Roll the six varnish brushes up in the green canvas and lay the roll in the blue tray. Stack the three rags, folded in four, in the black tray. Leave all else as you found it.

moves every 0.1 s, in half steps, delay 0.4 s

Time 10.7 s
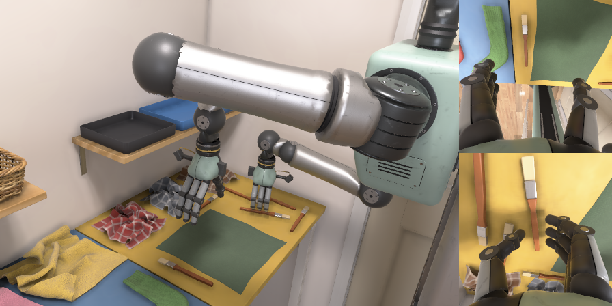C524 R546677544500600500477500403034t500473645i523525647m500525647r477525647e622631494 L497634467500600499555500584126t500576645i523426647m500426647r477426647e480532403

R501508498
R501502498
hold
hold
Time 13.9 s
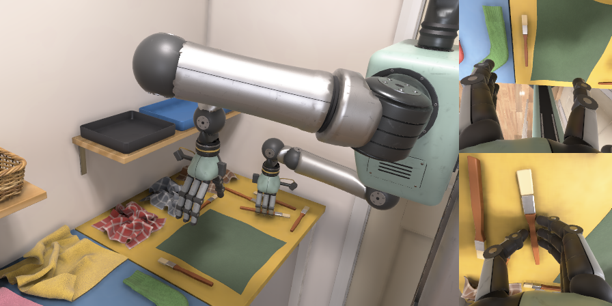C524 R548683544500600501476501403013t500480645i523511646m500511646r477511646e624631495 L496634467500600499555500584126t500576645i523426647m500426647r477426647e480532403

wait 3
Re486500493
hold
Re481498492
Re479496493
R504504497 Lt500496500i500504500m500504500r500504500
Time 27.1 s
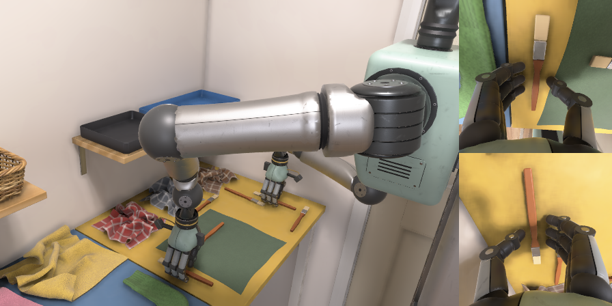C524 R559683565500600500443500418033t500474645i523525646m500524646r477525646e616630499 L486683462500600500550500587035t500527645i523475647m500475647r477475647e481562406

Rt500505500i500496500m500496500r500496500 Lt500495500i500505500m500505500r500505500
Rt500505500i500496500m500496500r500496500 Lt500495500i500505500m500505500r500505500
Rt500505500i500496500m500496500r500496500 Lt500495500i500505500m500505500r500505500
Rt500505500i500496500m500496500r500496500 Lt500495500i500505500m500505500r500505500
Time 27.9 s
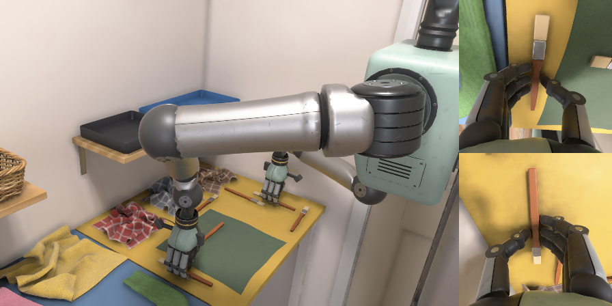C524 R559683565500600500443500418014t500484645i523516646m500515646r477515646e616630499 L486683462500600500550500587013t500517645i523486647m500486647r477486647e481562406

Rt500509496i500498498m500498498r500498498 Lt500490496i500504499m500504498r500502498
Rt500510496i500497499m500496498r500497498 Lr500503499
Li500504499
Rr500496499 Lr500504499
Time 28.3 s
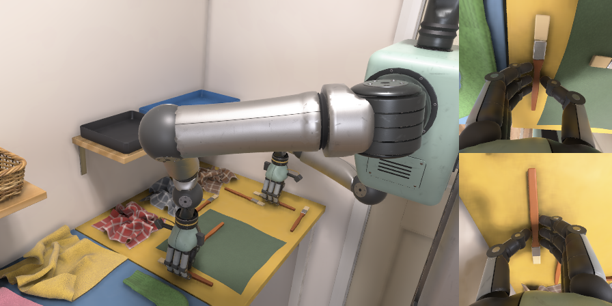C524 R559683565500600500443500418013t500484645i523515646m500514647r477514647e616630499 L486683462500600500550500587012t500517645i523486646m500487646r477487647e481562406

Ri500496499 L501500498t500493498
Rt500508497 Lt500495499m500503499r500503499
R500494500 L501496498t500497499i500503499
R503488499 L501492498
R501476498500502500500 L501482498
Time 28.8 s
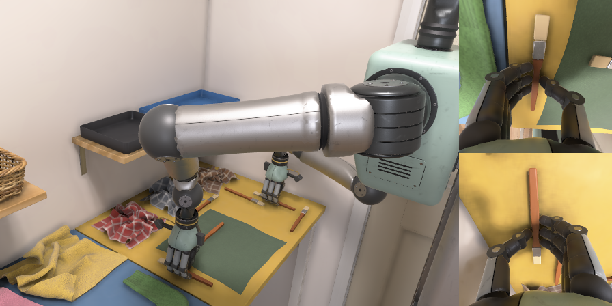C524 R559683565500600500443500418011t500485645i523515646m500514646r477515646e616630499 L486682462500600500550500587010t500515644i523486646m500487646r477487646e481561406

R499464497 L503470499t500497499m500501500r500501500
R495458493500504500500 L500462500502498501500t500497499i500501500m500501500
R487464482500512500500t500503499i500498500m500498500r500498500 L498464499500494500500t500496499i500502500m500501500r500501500
R476474469499520502500t500497503i500500501m500500501r500500501 L496470498500488500500t500501502i500501501m500501501r500501501
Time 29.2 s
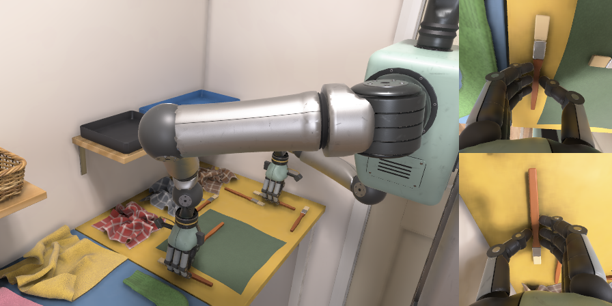C524 R559682565500600500443500418011t500485645i523514646m500514646r477514646e616630499 L486682462500600500550500587008t500514644i523488646m500488646r477489646e481561405

R467486460501526503500t500498503i500499501m500498501r500498501 L496478500500480500500t500500502i500503501m500503501r500503501
R461494454501532503500t500499503i500498501m500498501r500497501 L494486499500474500500t500499502i500503501r500504501
R459496453499532502500t500502502i500497501m500497501 L491490500500472500500t500497501i500505500m500504500r500505500
R476498469499520502500t500503500i500496500m500496500r500496500 L495496497500482500500t500496501i500505500m500505500r500504500
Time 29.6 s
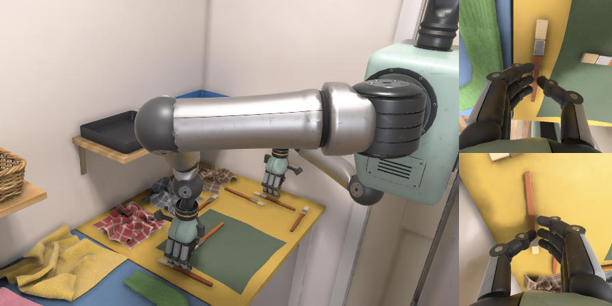C524 R556674562500600500437500422000t500493642i523511645m500510645r477510645e612629495 L485674462500600500547500588002t500510643i523490646m500490646r477490646e480556403

Rt500503500i500496500m500495500r500496500 Lt500499500i500501500m500501500r500501500
Ri500499500m500499500r500499500 Lt500496498i500502499m500503499r500503499
R503498499500500500500t500503498m500499499 Lt500492496i500504498m500505498r500505498
Rt500495502i500512504m500507502r500512504 Lt500491496i500505498m500506498r500506498
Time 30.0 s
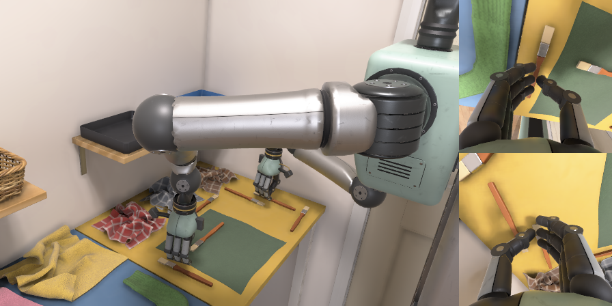C524 R548672553498600500422498438000t500492645i523509647m500509647r477508647e614630494 L484671462500600500529500596000t500510645i523493647m500493647r477494647e480556401

Rt500477506i500539506m500524505r500543506
Rt500452506i500575495m500549504r500567499 L501498498r500502499
Rt500442500i500576485m500555499r500579483
Rt500454497r500556481
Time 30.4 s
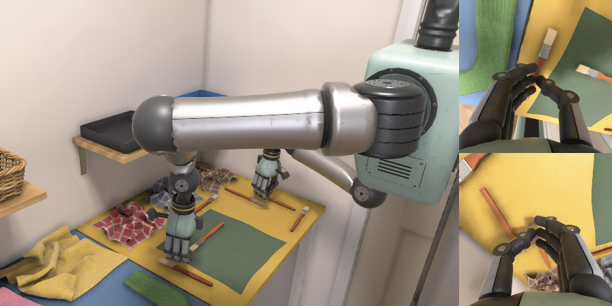C524 R548672552498600500421498439000t500493645i523507647m500508647r477506647e614630494 L484671461500600500529500596000t500507644i523497646m500493647r477497646e480556401

Rt500468493m500526494 Lm500506497
Rt500482495i500513491r500513491 Lt500495497
Rt500491497i500509493r500509492
Rt500494498i500507495r500507494 Lm500505498
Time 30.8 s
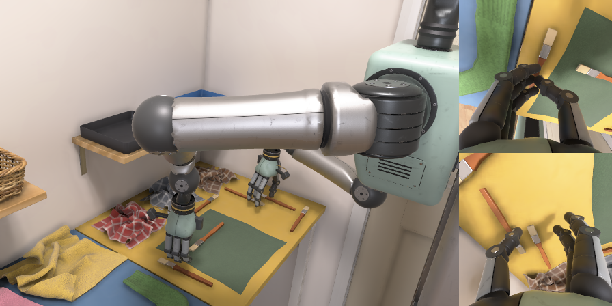C524 R548672552498600500421498439089t500450652i523579644m500556652r477578645e614630494 L484671461500600500529500596000t500506644i523499645m500493647r477501645e480556401

Ri500505496 Lt500504502i500488505m500497502r500487505
Rt500498499i500504497 Lt500527508i500462509m500474506r500462509
Lt500551507i500426501m500459506r500422500
Ri500501499 Lt500561501i500413483m500439498r500417487
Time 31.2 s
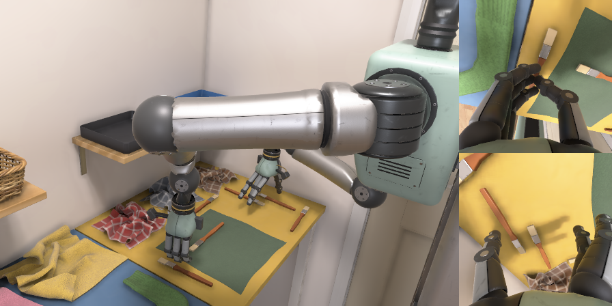C524 R548672552498600500421498439126t500427646i523598633m500574647r477599632e614630494 L484671461500600500529500596000t500506644i523499645m500493647r477501645e480556401

Lt500548496i500439481r500439482
Lt500532493i500469484m500470493r500469484
Lt500517495i500488491r500487491
Lt500509496i500490492r500492494
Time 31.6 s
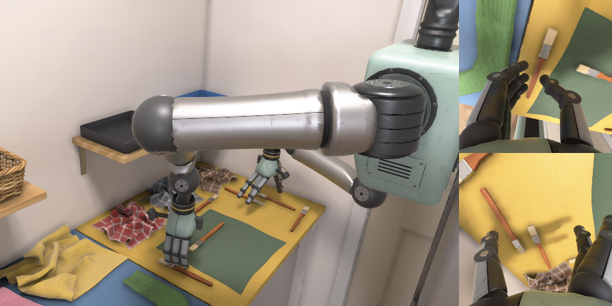C524 R548672552498600500421498439126t500425645i523603629m500574647r477603629e614630494 L484671461500600500529500596051t500534652i523451654m500465654r477450654e480556401

Rt500501500m500499500 Lt500503498i500491493m500500499r500492493
R502500501t500505500m500495500 Lt500497499m500505500
Rt500508500m500492500 Lt500493499m500508499
Rt500510499m500490499 Lt500490500m500510500
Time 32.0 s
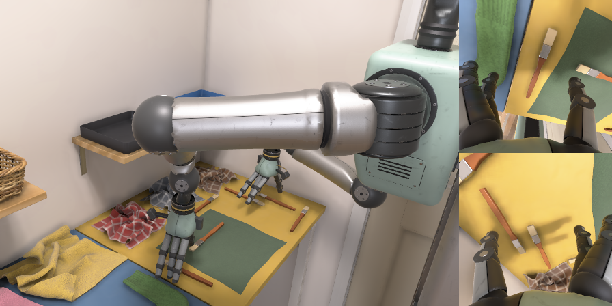C524 R548672552498600500421498439126t500425645i523602629m500574647r477603629e614630494 L484671461500600500529500596126t500573646i523405635m500427647r477404635e480556401

R504498502500498500500t500510499m500490499 L502500501t500490499m500510499
R505498503t500509499m500490499 Lt500491500m500510500
R505500503500498500500t500507500m500490500 L503500499500502500500t500493500m500511500
R504500502t500506500m500489500 Lt500494500m500511500
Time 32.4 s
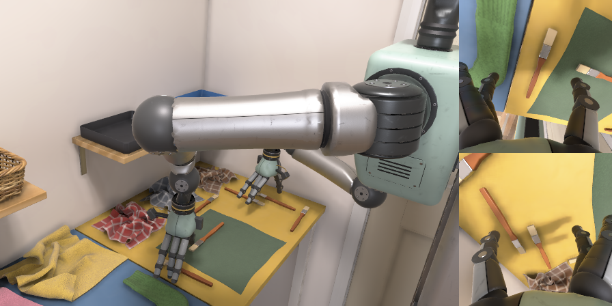C524 R548673552498600500421498439119t500431646i523602629m500567647r477603629e614630494 L484671461500600500529500596119t500570645i523397629m500433647r477400632e480556401

R505500503500498500500t500506500m500489500 L503500499500502500500t500494500m500512500
R506500506500496500500t500507500m500488497 L502500501500502500500t500493499m500512496
R506500506t500508500m500488492 L502500501500504500500t500492500m500512492
R504500505500496500500t500508500m500488488 Lt500492500m500511488
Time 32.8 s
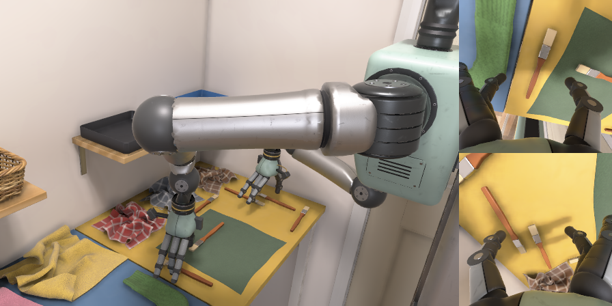C524 R548673553498600500422499438097t500440645i523602629m500555646r477603629e614630494 L484672461500600500530500595097t500560646i523397629m500445647r477400632e480556401

R506500506t500509499m500489487 L503500499500502500500t500491499m500510487
R507500508500496500500t500509496m500490491 L503502499500504500500t500491496m500510491
R507502508500496500500t500509492m500490495 L502502501500504500500t500491492m500510495
R507502508500496500500t500509490m500490499 L502502501500504500500t500491489m500510498
